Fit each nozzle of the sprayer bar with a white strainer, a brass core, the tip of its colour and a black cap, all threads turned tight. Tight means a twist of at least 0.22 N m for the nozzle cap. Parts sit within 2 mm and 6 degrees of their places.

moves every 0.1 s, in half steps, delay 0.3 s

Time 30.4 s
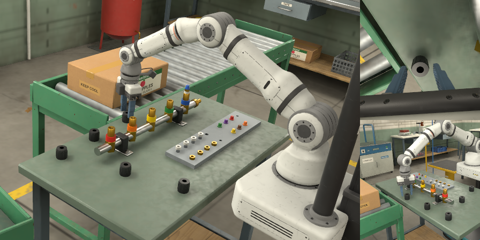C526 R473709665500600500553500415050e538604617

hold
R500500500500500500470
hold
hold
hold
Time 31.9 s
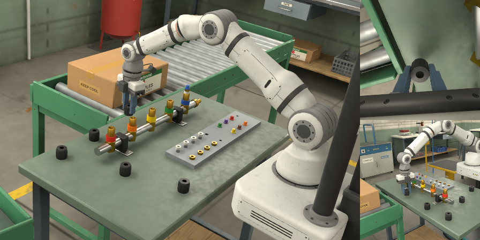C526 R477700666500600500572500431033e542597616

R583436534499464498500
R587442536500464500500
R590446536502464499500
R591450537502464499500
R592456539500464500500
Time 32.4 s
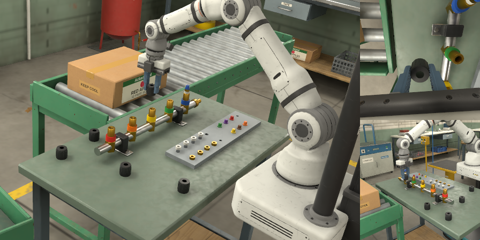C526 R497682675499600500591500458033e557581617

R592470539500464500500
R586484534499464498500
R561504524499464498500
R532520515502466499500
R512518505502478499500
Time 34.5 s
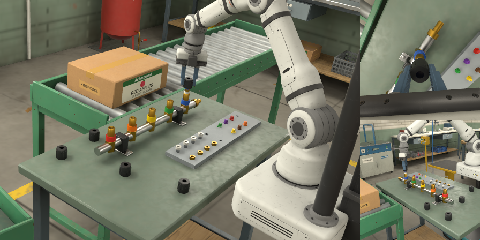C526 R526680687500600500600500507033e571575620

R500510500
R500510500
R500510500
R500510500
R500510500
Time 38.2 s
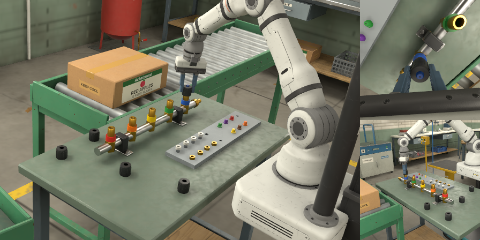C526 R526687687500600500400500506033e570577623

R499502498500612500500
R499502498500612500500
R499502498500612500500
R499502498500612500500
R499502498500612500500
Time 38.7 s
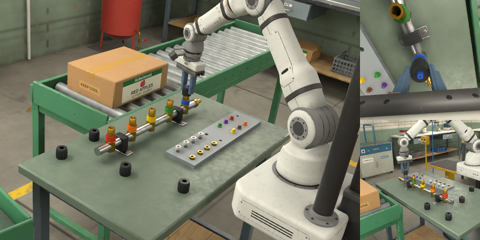C526 R527687687500600500453500588033e570577623

R499502498500610500500
R497502500500594500500
R497502500500574500510
R497502500500542500500
hold
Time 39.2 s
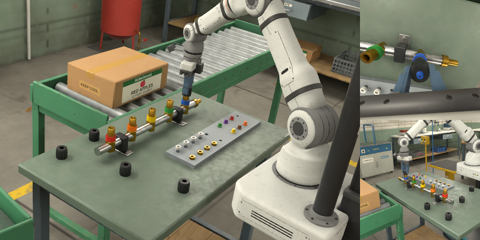C526 R527687687500600500547500588033e570577623

R500500500500502500500
R502498499500496500500
R500500500500470500500
R498500501500438500500
R498500501500414500500
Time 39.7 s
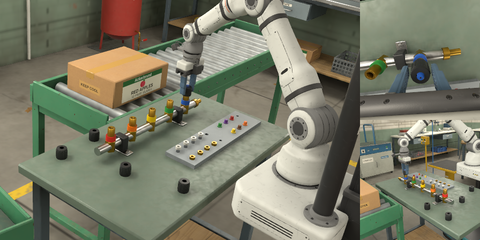C526 R526688687500600500562500579043e570577623

R500498500500400500500
R502498499500394500500
R502500499498394501500
R500500500498394501500
R501500502500394500500
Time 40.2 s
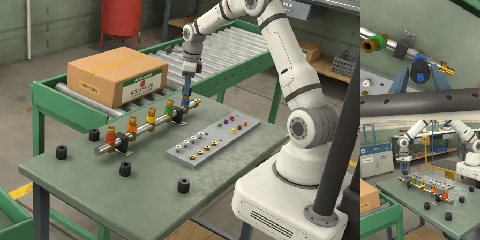C526 R526688687500600500489500599043e570577623

R500500500500392500500
R500500500500392500500
R500500500500394500500
R500498500500394500500
R500498500500394500500
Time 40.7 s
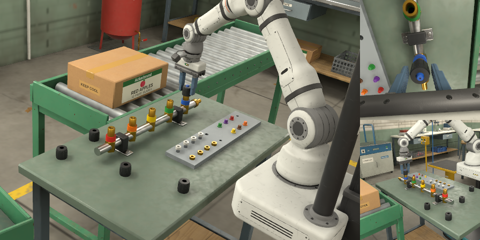C526 R526688687500600500411500545043e570578623

R500500500500392500500
R500500500500392500500
R500500500500394500500
R500498500500394500500
R502500499500394500500
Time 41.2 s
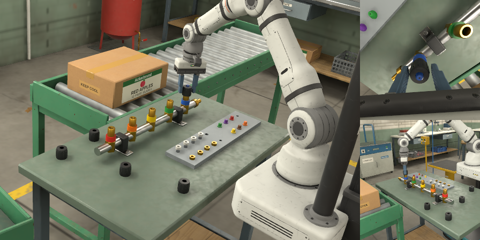C526 R526688687500600500413500450043e570578623

R502500499500392500500
R500500500500392500500
R500498500500394500500
R500500500500394500500
R500500500500394500500
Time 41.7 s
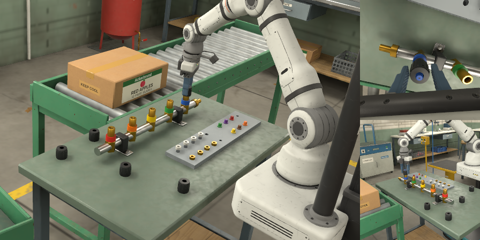C526 R526688687500600500494500400043e570578623

R500500500500396500500
R500498500500410500500
R500498500500430500500
R500500500500460500500
hold
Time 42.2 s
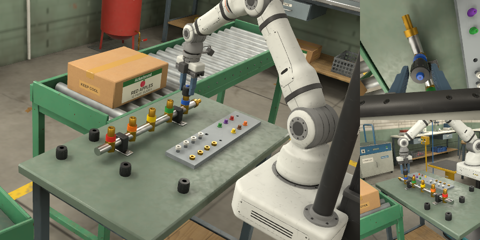C526 R526688687500600500577500436043e570578623

hold
R502498499500500500477
hold
hold
hold
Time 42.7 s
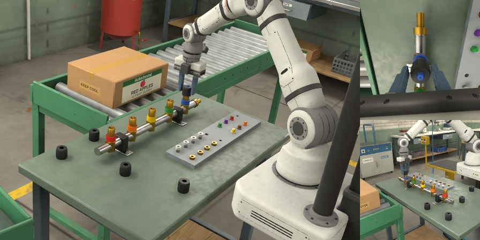C526 R526688687500600500587500451043e570578623

hold
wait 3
R500500500500532500500
R500500500500564500500
R500500500500588500500
R500500500500600500500
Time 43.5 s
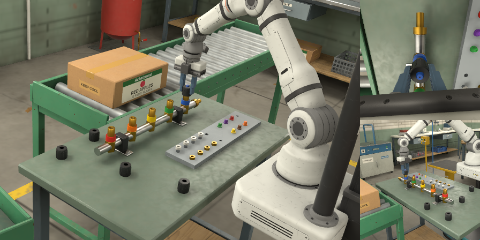C526 R526688687500600500586500449032e570578623

R500500500500606500500
R500500500500606500500
R500500500500606500500
R500500500502608499500
R500500500502608499500
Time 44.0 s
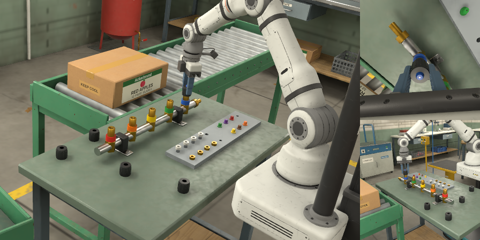C526 R526688687500600500517500401032e570578623

R500500500500608500500
R502500499500606500500
R502500499502606499500
R500500497500608500500
R500500497500608500500
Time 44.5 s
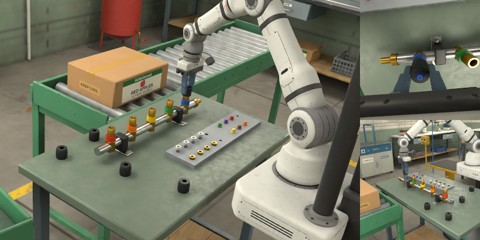C526 R526688687500600500426500432032e570578623

R499500498499606498500
R499500498499606498500
R499500498500608500500
R499500498500608500500
R499500498499606498500
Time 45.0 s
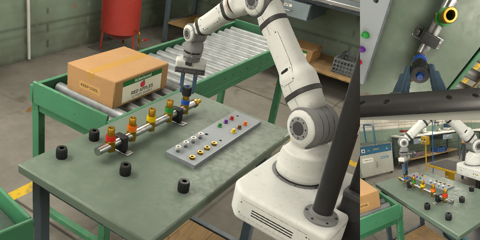C526 R526688687500600500403500524032e570578623

R499500498499606498500
R499500498500608500500
R499500498500608500500
R497500500500606500500
R497500500500604500500
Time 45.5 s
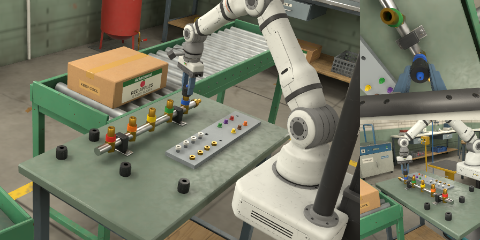C526 R526688687500600501467499594032e570577623

R497500500500590500500
R497500500500570500511
R497500500500540500500
hold
hold
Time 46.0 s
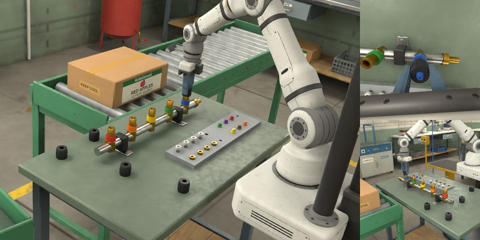C526 R526688687500600500553500585032e570577623

hold
hold
R501500502500494500500
R500500500500470500500
R500500500498440501500
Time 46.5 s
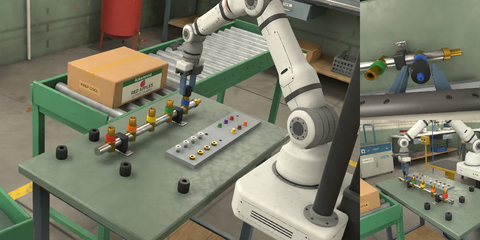C526 R526688687500600500563500578043e570578623

R500498500498414501500
R503500500500400500500
R502500499500394500500
R499500498500394500500
R500498500500394500500
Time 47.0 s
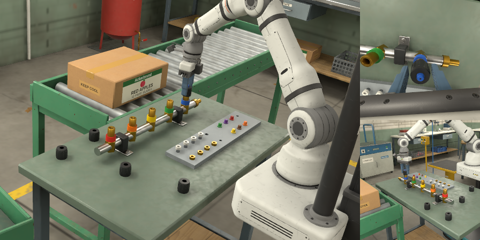C526 R526688687500600500518500598043e570578623

R500500500500392500500
R500500500500392500500
R500500500500394500500
R500498500500394500500
R500498500500394500500
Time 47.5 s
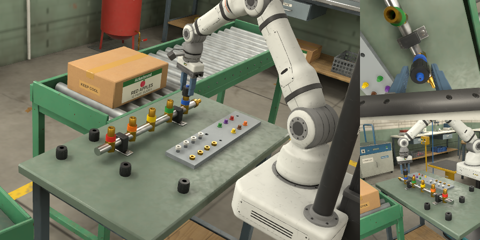C526 R526688687500600500428500569043e570578623

R500500500500392500500
R500500500500392500500
R502500499500394500500
R502500499500394500500
R500500500500394500500
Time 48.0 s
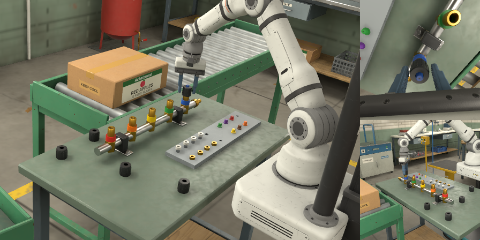C526 R526688687500600500403500478043e570578623

R500500500499392498500
R500498500499392498500
R500498500500394500500
R500500500501394502500
R500500500500392500500
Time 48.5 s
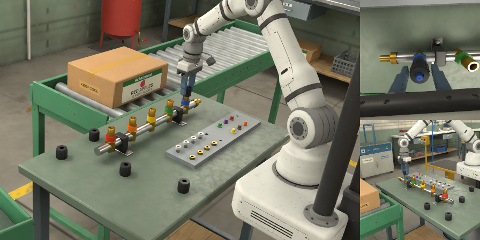C526 R526688687500600500465500406043e570578623

R500500500500392500500
R500500500500396500500
R503498500500412500500
R500498500500432500500
R500500500500460500500
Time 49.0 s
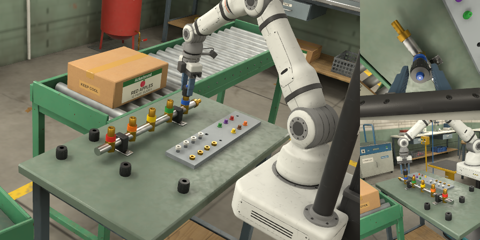C526 R526688687500600500559500419043e570578623

hold
hold
R500498500500502500477
hold
R500500500500500500500
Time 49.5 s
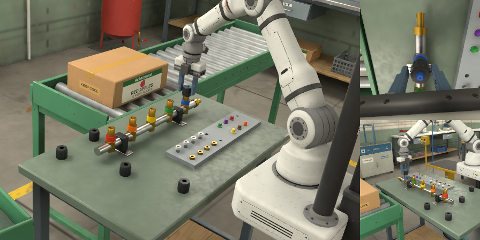C526 R526688687500600500587500451043e570578623

hold
hold
hold
hold
hold
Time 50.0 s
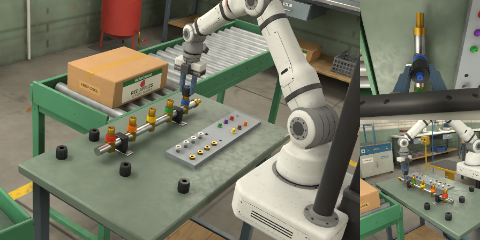C526 R526688687500600500587500450032e570578623

R500500500500530500500
R500500500500564500500
R500500500500588500500
R500500500501600502500
R500500500500606500500
R500500500500606500500
R500500500500606500500
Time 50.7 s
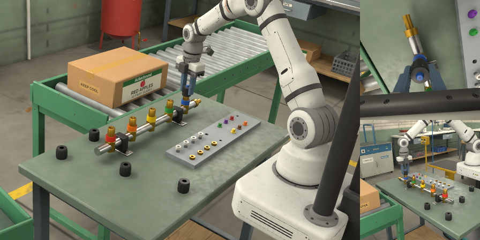C526 R526688687500600500553500415032e570578623

R500500500500608500500
R500500500502608499500
R500500500502606499500
R500500500500606500500
R500500500500608500500
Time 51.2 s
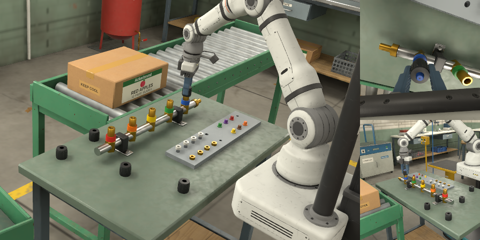C526 R526688687500600500458500409032e570578623

R500500500502608499500
R500500500502606499500
R499500498500606500500
R499500498500608500500
R499500498500608500500
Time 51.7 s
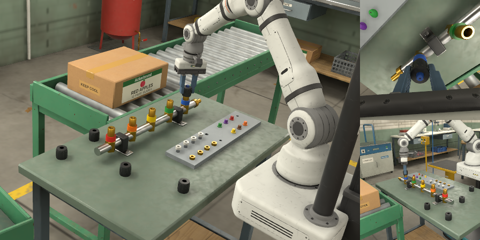C526 R526688687500600500401500485032e570578623

R499500498499606498500
R499500498499606498500
R499500498499608498500
R499500498499608498500
R499500498499606498500
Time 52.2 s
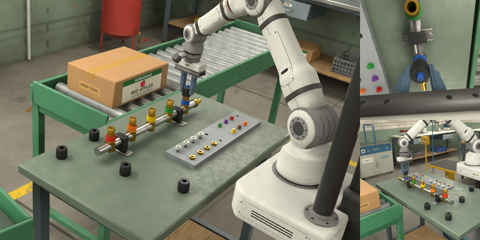C526 R526688687500600500433500574032e570578623

R499500498499606498500
R499500498499604498500
R499500498500590500500
R497500500500570500511
R497500500500540500500
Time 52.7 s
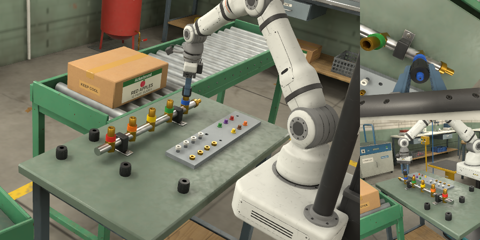C526 R526688687500600500525500597032e570578623

R500500500
hold
R503500500500494500500
R500500500500470500500
R500500500500440500500
